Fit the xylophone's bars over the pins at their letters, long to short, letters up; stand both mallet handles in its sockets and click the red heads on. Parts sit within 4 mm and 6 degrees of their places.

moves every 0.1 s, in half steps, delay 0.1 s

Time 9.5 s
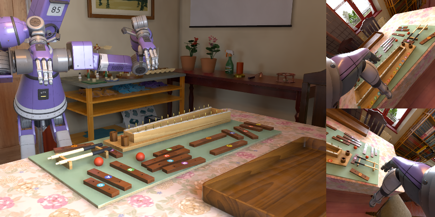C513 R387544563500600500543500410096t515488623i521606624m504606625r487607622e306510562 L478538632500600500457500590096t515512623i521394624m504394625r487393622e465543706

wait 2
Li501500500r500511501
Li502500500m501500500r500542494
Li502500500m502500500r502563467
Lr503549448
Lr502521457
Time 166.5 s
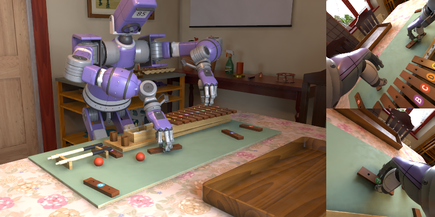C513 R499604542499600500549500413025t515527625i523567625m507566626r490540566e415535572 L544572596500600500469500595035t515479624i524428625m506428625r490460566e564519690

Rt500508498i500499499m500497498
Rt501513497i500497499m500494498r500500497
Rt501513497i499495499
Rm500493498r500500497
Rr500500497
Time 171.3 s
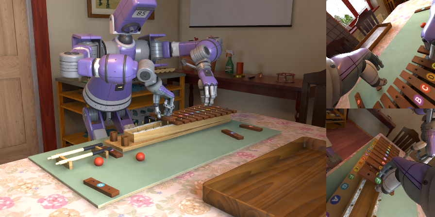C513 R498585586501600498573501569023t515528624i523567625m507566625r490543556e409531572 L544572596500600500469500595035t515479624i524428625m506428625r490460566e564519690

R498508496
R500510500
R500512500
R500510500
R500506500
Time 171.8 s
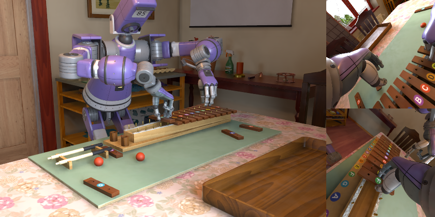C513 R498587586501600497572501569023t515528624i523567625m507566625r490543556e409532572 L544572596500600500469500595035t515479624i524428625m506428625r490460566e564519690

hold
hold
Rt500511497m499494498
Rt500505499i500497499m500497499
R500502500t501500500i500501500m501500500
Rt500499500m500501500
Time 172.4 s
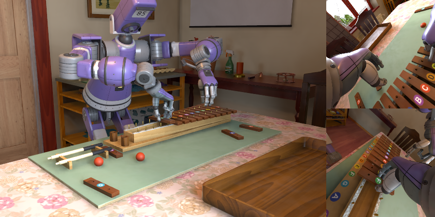C513 R498587586501600497572501569024t515528624i523567625m507567625r490543556e409533572 L544572596500600500469500595035t515479624i524428625m506428625r490460566e564519690

Rt500499500i500502500m500502500
Rt500498500i500502500m500502500
Rt500497500i500503500m500503500
Rt500497500i500502500r500499503
hold
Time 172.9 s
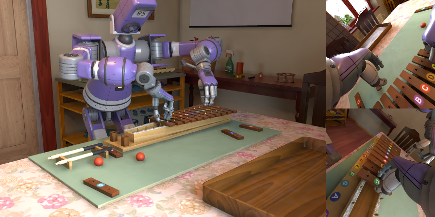C513 R498588586501600497572501569031t515524625i523570625m507570626r490543556e409533572 L544572596500600500469500595035t515479624i524428625m506428625r490460566e564519690

hold
R500484500t500499500
R500464500
R500446500r500499503
R500440500r500499505e494468498
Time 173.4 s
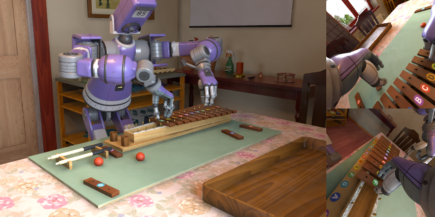C513 R498583586501600497572501569033t515523624i523571625m507571626r490542559e409530572 L544572596500600500469500595035t515479624i524428625m506428625r490460566e564519690

R500446500r500499505e498468499
R500464500r500499504
R500482500
R500496500
Rr500500501
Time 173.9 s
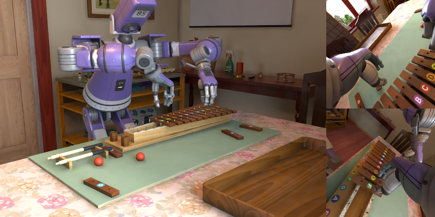C513 R498572586501600497572501569033t515523624i523571625m507571626r490540565e408525572 L544572596500600500469500595035t515479624i524428625m506428625r490460566e564519690

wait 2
B501497500
R500500500 B503493500
B506488500
B508483500
B510479500
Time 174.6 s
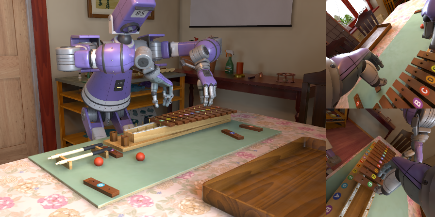C513 R496572582501600497572501569033t515523624i523571625m507571626r490540566e406525567 L542572593500600500469500595035t515479624i524428625m506428625r490460566e561519685

B512475500
B514471500
B515468500
B515466500
B516464501
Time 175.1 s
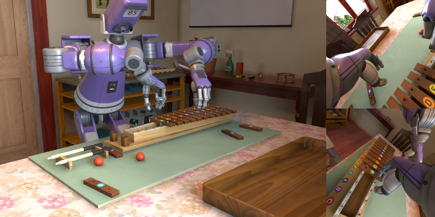C513 R487573568501600497572501569033t515523624i523571625m507571626r490540566e396525552 L533572578500600500469500595035t515479624i524428625m506428625r490460566e552519670

B517464501
B517463500
B517463500
B516465500
B516467500
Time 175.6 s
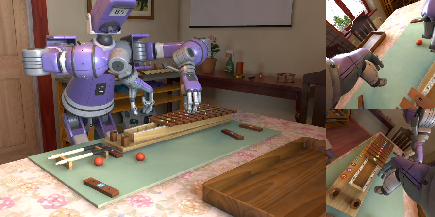C513 R475572549501600497572501569033t515523624i523571625m507571626r490540566e385525533 L521572560500600500469500595035t515479624i524428625m506428625r490460566e540519652

B514470500
B513472500
B511476500
B510480500
B508484500
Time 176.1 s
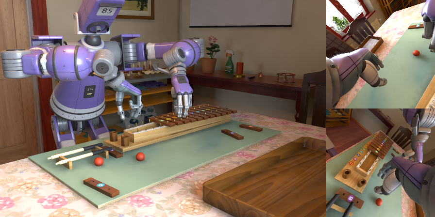C513 R466572535501600497572501569033t515523624i523571625m507571626r490540566e377525520 L512572545500600500469500595035t515479624i524428625m506428625r490460566e532519638

B505489500
B502494500
hold
hold
hold
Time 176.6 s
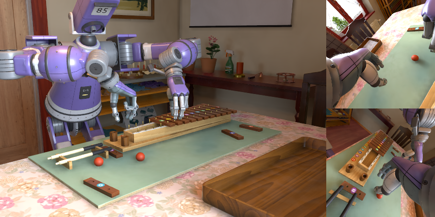C513 R464572531501600497572501569033t515523624i523571625m507571626r490540566e375525517 L510572542500600500469500595035t515479624i524428625m506428625r490460566e530519635

hold
hold
R499502494500506500500t500498500i500501500m500501500 L508504505500494500500
R498504489500514500500 L517508514500486500500
R498506482500524500500t500499500 L528512523500478500500
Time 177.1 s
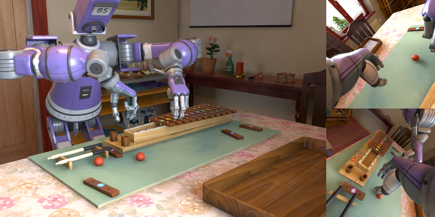C513 R464573530501600497574501567034t515522624i523572625m507572626r490540566e374525517 L511573542500600500466500594035t515479624i524428625m506428625r490460566e530519636

R497508476500532500500 L538516530500470500500
R497510472500536500500 L545520534500466500500
R497510472500536500500 L545520534500464500500
R495510471500538500500 L545520534500464500500
R495510471500538500500e480488501 L546520535501464498500e501502520
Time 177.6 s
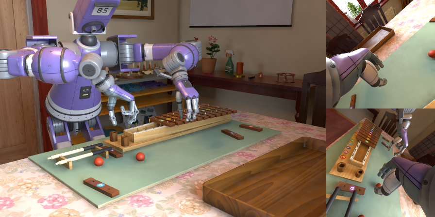C513 R463575523500600497591501541035t515521624i523572625m507572626r490540566e368525517 L522578551499600500440500580035t515479624i524428625m506428625r490460566e531522643

R495508471500538500500e484486502 L546522535501464498500
R495508471501536498500e484490502 L546520535500462500500
R495510471501536498500 L545520534500464500500
R495512471500538500500 L546520535500464500500
R495510471500538500500 L546518535501464498500
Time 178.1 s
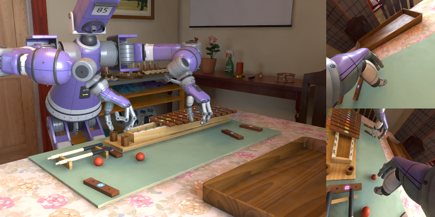C513 R462578515500600498600501507035t515521624i523572625m507572626r490540566e364522517 L534583560500600500417500555035t515479624i524428625m506428625r490460566e532524648

R495510471500538500500 L545520537501464498500
R495510471500538500500 L546520535500464500500
R495510471500538500500 L546520535500464500500
R495510471500536500500 L545522534500464500500
R495510471500536500500 L545520534500464500500e500500500
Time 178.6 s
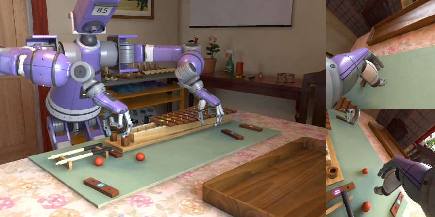C513 R460581507499600499596501472035t515521624i523572625m507572626r490540566e363523518 L547589570500600500403500524035t515479624i524428625m506428625r490460566e532526651

R495510471500538500500e506498499 L546520535501462498500
R495510471500538500500e513496499 L546520535501464498500
R496508469500538500500 L545522537500464500500
R497510472500538500500 L546520535500464500500
R496512473500538500500 L545520534502464501500
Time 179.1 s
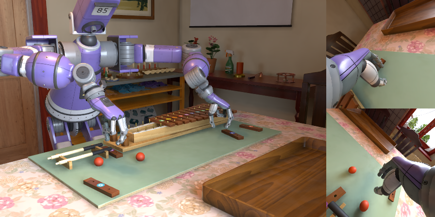C513 R459583499499600500580501440035t515521624i523572625m507572626r490540566e366523517 L560594580500600499401500489035t515479624i524428625m506428625r490460566e532527651

R495510471498538499500 L545518534500466500500
R496510469498538499500 L541518532501466498500
R497510472500536500500 L536516529501470498500
R495510471500536500500e527500499 L527512520500478500500
R494510472500536500500 L517508514500488500500
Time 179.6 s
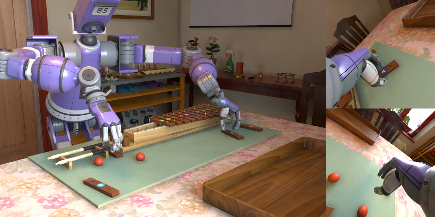C513 R458586491499600500554501416035t515521624i523572625m507572626r490540566e371525517 L571599588500600500409500460035t515478624i524428625m506428625r490460566e531530649

R494510470500538500500 L510504507501494498500
R495510471500538500500
R495510471499538502500
R497510472499536502500 L500500500500500500500
R497510472500536500500
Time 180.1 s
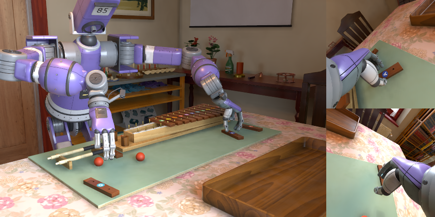C513 R457589483499600500522501402035t515521624i523572625m507572626r490540566e378527517 L572600590500600500410500456035t515478624i524428625m506428625r490460566e531530649

R495510471498538499500e534504503
R495510471498538499500e536502504
R495508471500536500500
R495510471500538500500
R495512471500538500500
